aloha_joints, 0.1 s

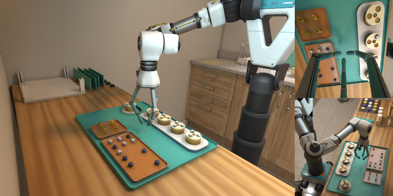R joints 58 44 -74 114 67 -92 -76, 511 -168 69, -1 0 -100, -79 61 1, 20, tips 0 -17 199, 15 9 200, -14 8 200. Torso joints 483. Base. Camera 901 371 414, -55 -76 -35, -82 57 4
[1.016, 0.775, -1.299, 1.985, 1.165, -1.607, -1.335, 0.12, 0.000, -0.017, 0.199, 0.015, 0.009, 0.200, -0.014, 0.008, 0.200, 0.483, 0.000, 0.000, 0.000]

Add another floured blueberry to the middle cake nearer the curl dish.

[1.071, 0.605, -1.313, 1.702, 1.160, -1.578, -1.346, 0.11, 0.000, -0.016, 0.199, 0.015, 0.009, 0.200, -0.014, 0.008, 0.200, 0.484, 0.000, 0.000, 0.000]
